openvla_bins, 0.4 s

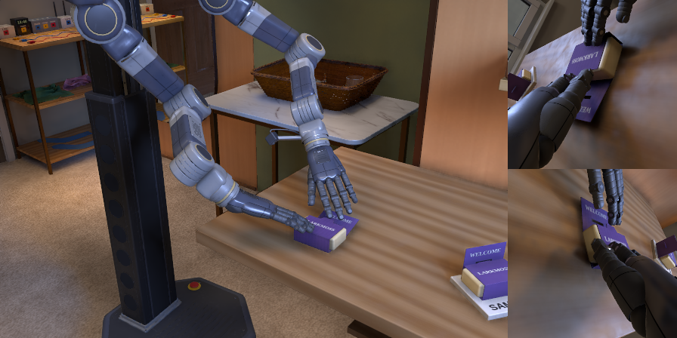R 19 160 1111, 16 95 27, 97 -21 15, 31, tips 55 104 75, 27 145 96, 4 154 101, -18 145 97, -40 123 85. L 173 88 1253, 21 91 36, -11 -34 93, 29, tips 56 -104 74, 27 -143 97, 5 -154 102, -18 -145 98, -40 -121 88. Base. Camera 624, -3 -91 -42

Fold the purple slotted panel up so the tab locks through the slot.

128 129 129 128 128 128 77 128 128 128 128 127 129 129 129 127 128 128 128 128 128 128 134 121 142 128 128 128 77 128 128 128 128 128 128 128 128 128 128 128 128 128 128 128 128 128 128
